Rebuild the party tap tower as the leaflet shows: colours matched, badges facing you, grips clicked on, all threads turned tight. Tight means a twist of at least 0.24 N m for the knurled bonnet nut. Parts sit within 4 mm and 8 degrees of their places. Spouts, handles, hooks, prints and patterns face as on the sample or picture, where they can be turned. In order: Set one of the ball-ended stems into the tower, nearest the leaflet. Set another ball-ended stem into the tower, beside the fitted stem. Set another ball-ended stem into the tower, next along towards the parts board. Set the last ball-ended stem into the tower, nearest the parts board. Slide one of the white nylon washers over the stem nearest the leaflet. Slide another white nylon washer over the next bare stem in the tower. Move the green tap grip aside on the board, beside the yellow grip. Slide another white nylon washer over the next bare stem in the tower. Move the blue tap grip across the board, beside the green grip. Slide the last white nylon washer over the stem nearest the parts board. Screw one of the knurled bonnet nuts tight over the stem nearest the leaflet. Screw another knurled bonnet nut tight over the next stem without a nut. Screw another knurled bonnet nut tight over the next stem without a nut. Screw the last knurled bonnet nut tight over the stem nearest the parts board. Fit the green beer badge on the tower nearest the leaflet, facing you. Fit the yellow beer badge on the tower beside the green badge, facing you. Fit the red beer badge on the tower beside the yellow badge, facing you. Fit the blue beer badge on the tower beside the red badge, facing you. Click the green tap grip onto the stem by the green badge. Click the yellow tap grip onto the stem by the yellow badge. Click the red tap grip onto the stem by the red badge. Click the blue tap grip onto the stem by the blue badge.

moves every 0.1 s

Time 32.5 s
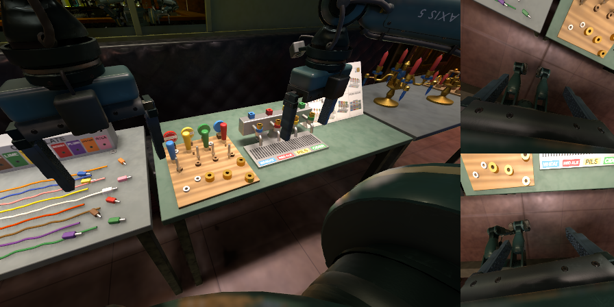C540 R538557338500600500584500554110e605513305 L458549299500600500584500554110e401506253 E468540

hold
R500497500 L500497500
R500491500e500491500 L500491500e500491500
R500483500e500482500 L500482500e500482500
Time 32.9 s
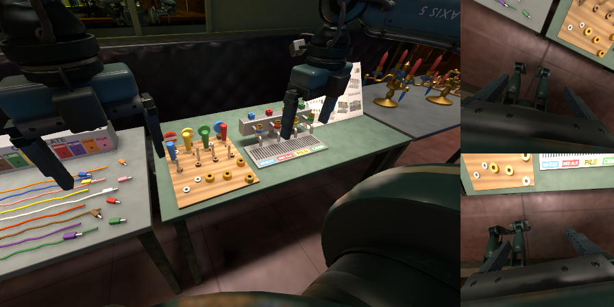C540 R538557338500600500584500554110e605514304 L458549299500600500584500554110e401507252 E468540

R500476500e500477500 L500476500e500477500
R500474500e499476499 L500474500e501477500
R500476500e500478499 L500477500e501478500
R500479500e500479500 L500479500e500479500
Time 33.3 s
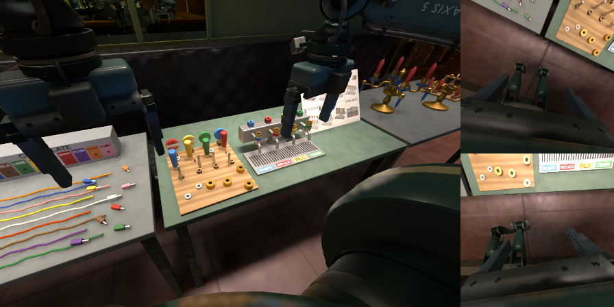C540 R538555338500600500584500554110e605513304 L458548299500600500584500554110e401507253 E468540

R500480500e500480500 L500480500e499479500
R500485500e501482501 L500485500e499481500
R500493500e501490501 L500493500e499489501
L500499500
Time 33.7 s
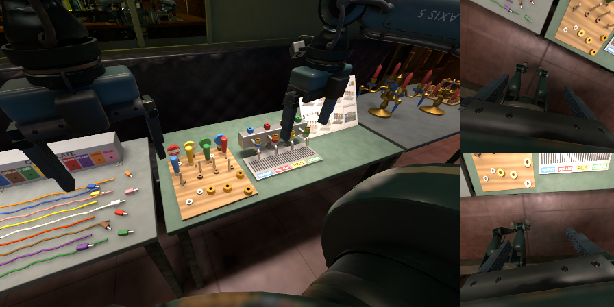C540 R538557338500600500584500554110e605513305 L458549300500600500584500554110e401506253 E468540

hold
hold
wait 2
B500499500
B501496499
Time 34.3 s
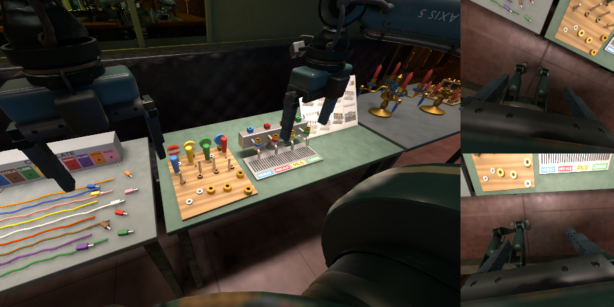C540 R538557338500600500584500554110e605513305 L458549299500600500584500554110e401506253 E468540

B502493498
B502491497
B503489497
B504486496
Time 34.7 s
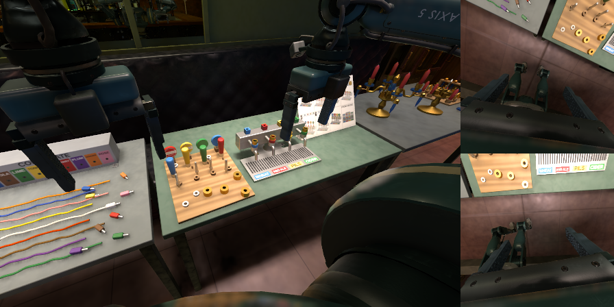C540 R538557338500600500584500554110e605513305 L458549299500600500584500554110e401506253 E468540

B504483495
B504481494
B505479494
B506476493
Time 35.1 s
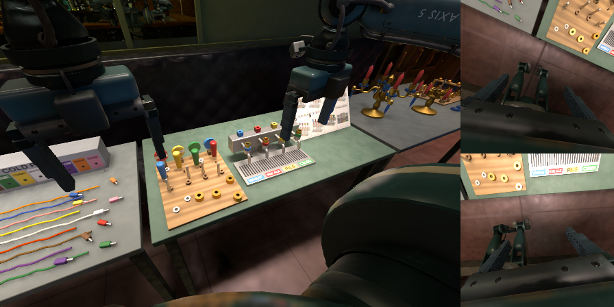C540 R538557338500600500584500554110e605513305 L458549299500600500584500554110e401506253 E468540

B506474492
B507472492
B507470491
B508468491
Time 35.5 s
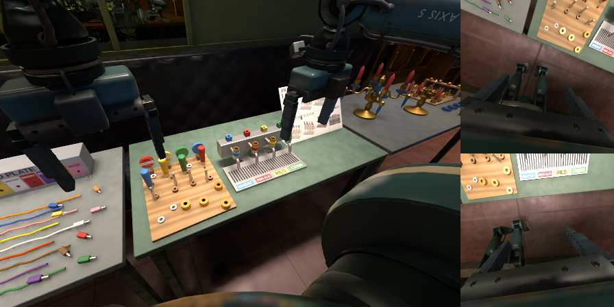C540 R538557338500600500584500554110e605513305 L458549299500600500584500554110e401506253 E468540

B508467490
B508466490
B508464489
B509463489
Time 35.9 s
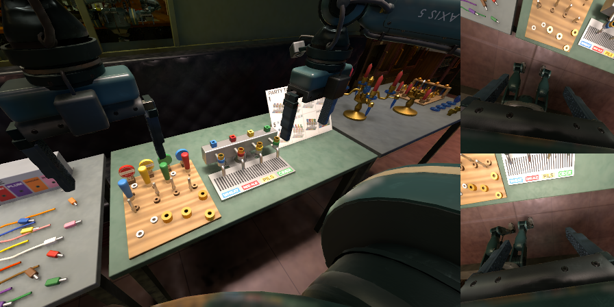C540 R538557338500600500584500554110e605513305 L458549299500600500584500554110e401506253 E468540

B510462489
B510461489
B510460488
B509459488
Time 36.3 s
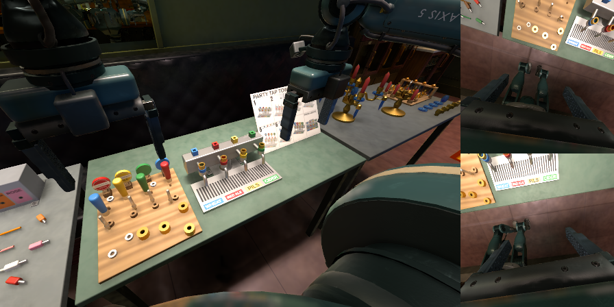C540 R538557338500600500584500554110e605513305 L458549299500600500584500554110e401506253 E468540

B509459488
L500500500 B510459488
B510459488
B510459488
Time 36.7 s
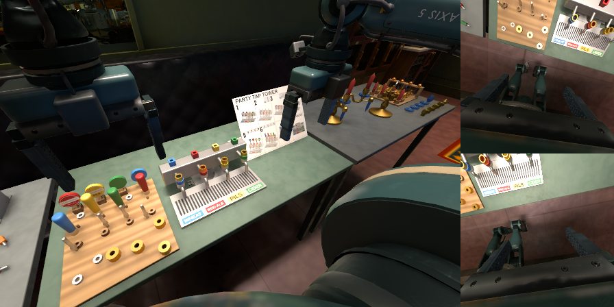C540 R538557338500600500584500554110e605513305 L458549299500600500584500554110e401506253 E468540

B510459488
B510459488
B509460488
B509461488
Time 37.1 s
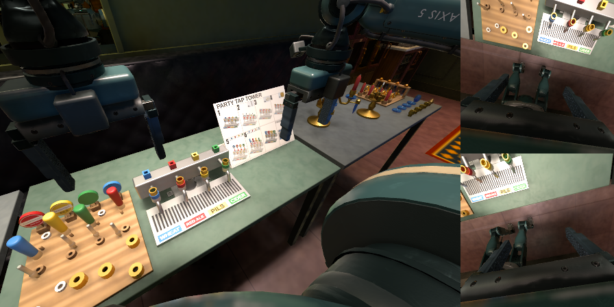C540 R538557338500600500584500554110e605513304 L458549299500600500584500554110e401506253 E468540

B509462489
B509463489
B508465490
B508466490
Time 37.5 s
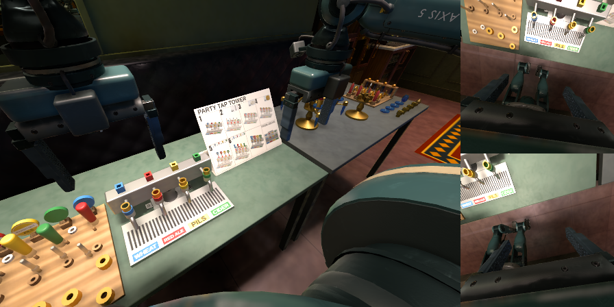C540 R538557338500600500584500554110e605513304 L458549299500600500584500554110e400506252 E468540

B508468490
B508469491
B507471492
B506473492
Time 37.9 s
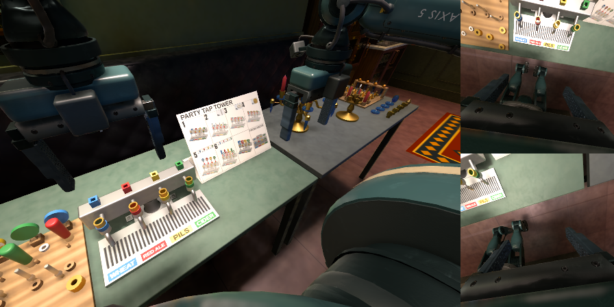C540 R538557338500600500584500554110e605513304 L458549299500600500584500554110e401506252 E468540

B506475492
B506477493
B505480494
B504482495
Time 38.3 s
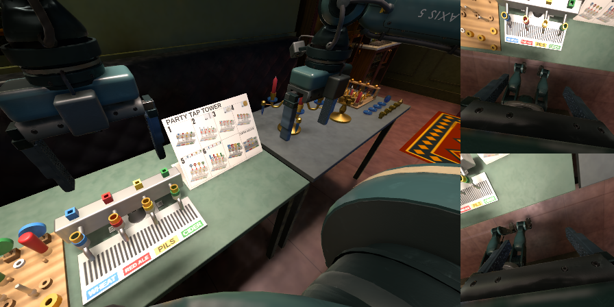C540 R538557338500600500584500554110e605513304 L458549299500600500584500554110e400506252 E468540

B504485496
B503487496
B503490497
B502492498
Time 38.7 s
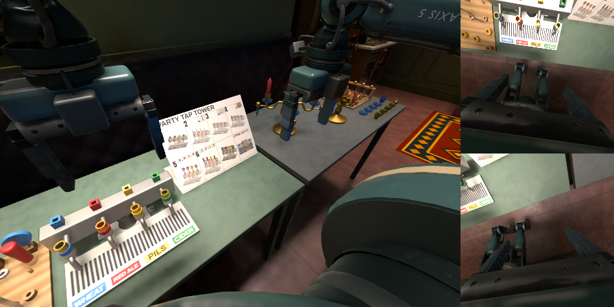C540 R538557338500600500584500554110e605513304 L458549299500600500584500554110e401506253 E468540

B501495499
hold
hold
hold
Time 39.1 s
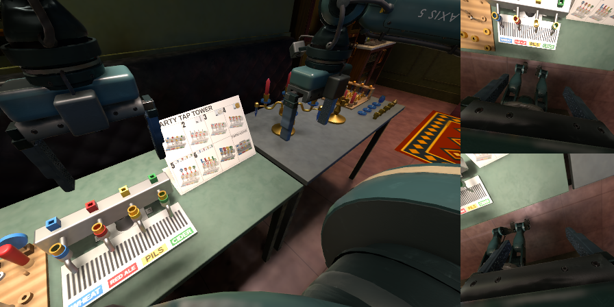C540 R538557338500600500584500554110e605513305 L458549299500600500584500554110e400506253 E468540

hold
hold
E504500
E521502
E549504
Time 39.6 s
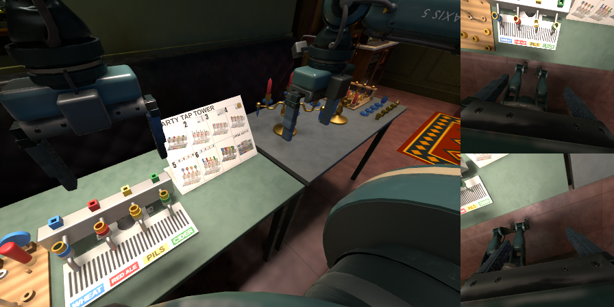C540 R539557338500600500584500554110e606513304 L459549300500600500584500554110e401506253 E468540

E583507
E614510
E637512
E646513
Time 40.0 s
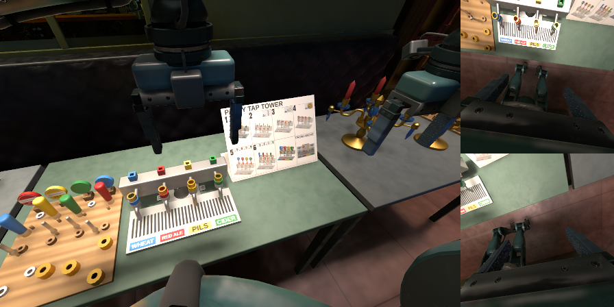C542 R580556312500600500599500514110e627513253 L491549311500600500599500514110e419506293 E493542

E643513
E627511
E599509
E563505
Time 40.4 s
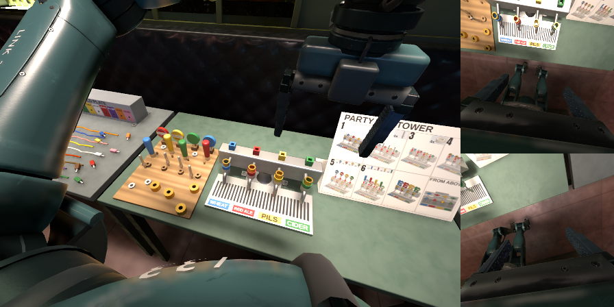C545 R611555257500600500591500459110e619512183 L535548303500600500591500459110e465505326 E525545

hold
hold
hold
hold
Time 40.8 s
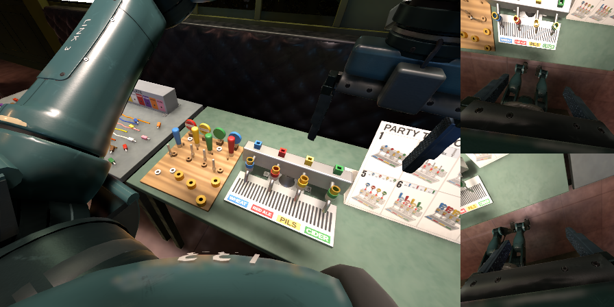C545 R613555244500600500586500449110e613512170 L543547299500600500586500449110e475504330 E532545

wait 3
L500500499
L501500497498499499500
L503501493495497498500
L504501489493494497500
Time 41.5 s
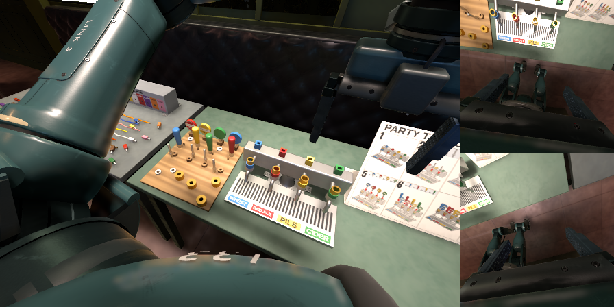C545 R613555244500600500586500449110e613512170 L544548297502600497587497451110e475505330 E532545

L505501484490492497500e498502502
L507500480487490496500e496501502
L509498477484487496500e496503503
L510496473481485496500e496506504
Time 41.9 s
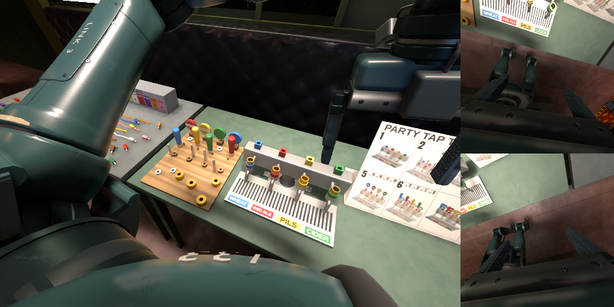C545 R613555244500600500586500449110e613512170 L546548291508598483592486463110e474506331 E532545

L511492470478483497500e495507505
L512488468475480498500e494508506
L513482467471478499500e492509507
L515477468468476501500e492510507
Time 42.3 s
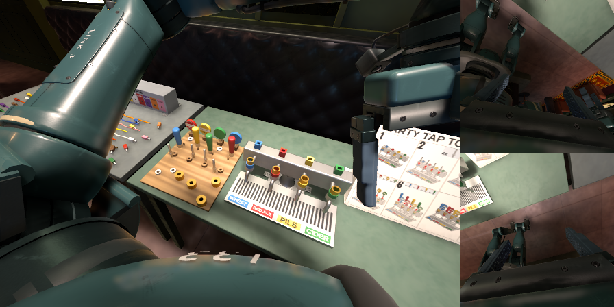C545 R613555244500600500586500449110e613512170 L552543276522584451597475501110e472509333 E532545

L517470471465474504500e493510506
L518464475462473507500e493510506
L519459482458472510500e491511507
L520455490455472513500e490512507
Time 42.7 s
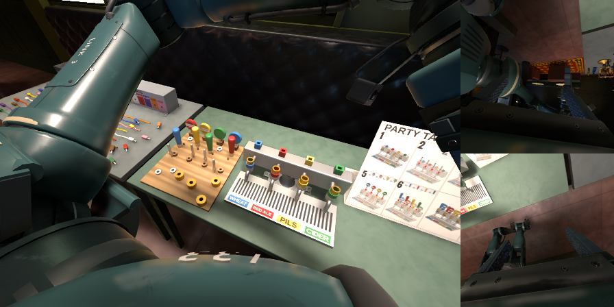C545 R613555244500600500586500449110e613512170 L560528265542552425588498548110e469513336 E532545

L522453500452472516500
L523452512449472518500
L524453524446473520500
L523457538443474522500
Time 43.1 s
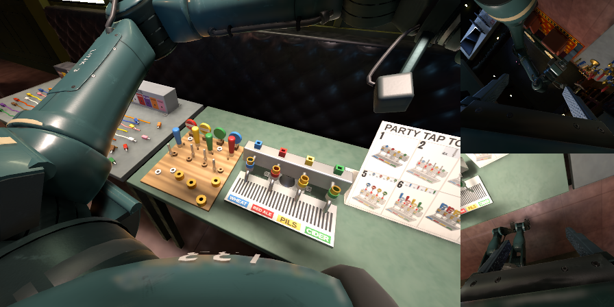C545 R613555244500600500586500449110e613511170 L569508270566508425557559557110e464519338 E532545

L522463552439475523500
L519474564437476523500
L515487573435477522500
L510502578434478521500
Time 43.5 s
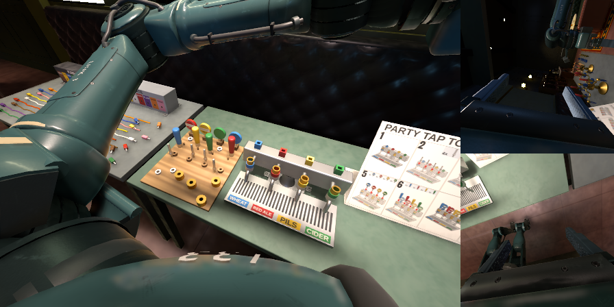C545 R613555244500600500586500449110e613511170 L577496295590479462519598492110e458525341 E532545

L505519580434478521500
L498534576435478520500e484516503
L490547570437477519500e484516502
L483557562439476519500e485515501
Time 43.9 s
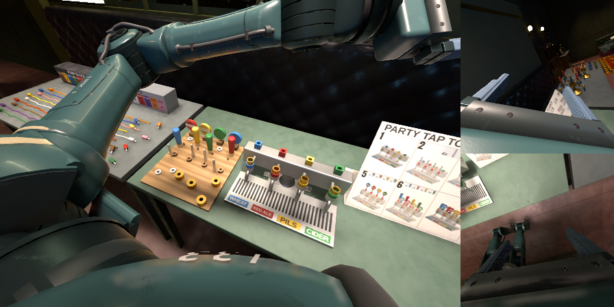C545 R613555244500600500586500449110e613512170 L576509327599494510512554417110e451534342 E532545

L475566552441476519500e483516501
L467569545446474518500
L459570542454472519500
L451570544463472521500e482514498
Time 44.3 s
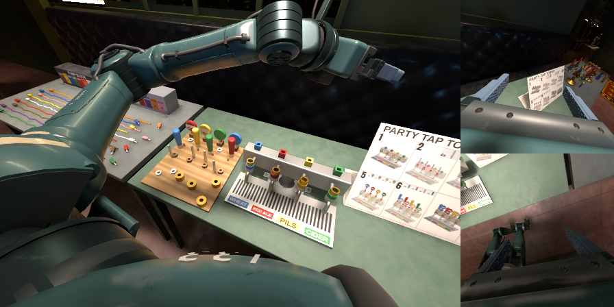C545 R613557244500600500586500449110e614512170 L562539347586537534541487410110e444541342 E532545

L441566550471473523500e479515497
L431562553478475526500e478515496
L424557551482479527500e475514494
L420551544484484526500e476511493
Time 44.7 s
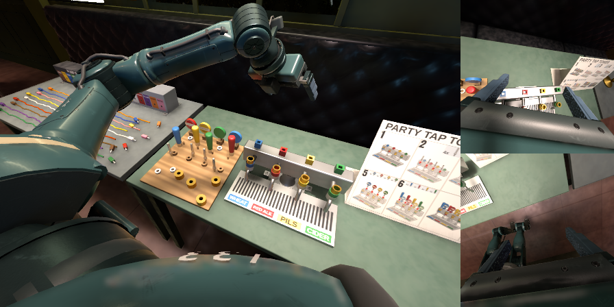C545 R613555244500600500586500449110e613511170 L534564368552576539576480438110e434546340 E532545

L419547535485488525500e475509492
L421540526484491523500e477508492
L427532516484494520500e480507492
L435526508485496517500e484506493
